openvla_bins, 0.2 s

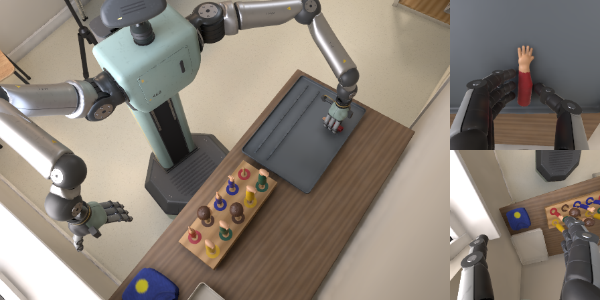R -339 219 1023, 6 43 90, 76 -60 24, 126, tips 0 -75 145, 23 74 147, 0 74 147, -23 74 147. L 484 -111 1613, 8 52 85, 74 -61 30, 31, tips 0 25 145, 23 -24 147, 0 -24 146, -23 -24 147. Base. Camera 1454, -6 -44 -90

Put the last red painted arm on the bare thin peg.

128 128 128 128 128 128 255 128 128 128 128 128 128 128 128 128 128 128 128 128 128 128 128 128 128 54 128 125 128 128 131 128 128 131 128 128 132 128 128 128 128
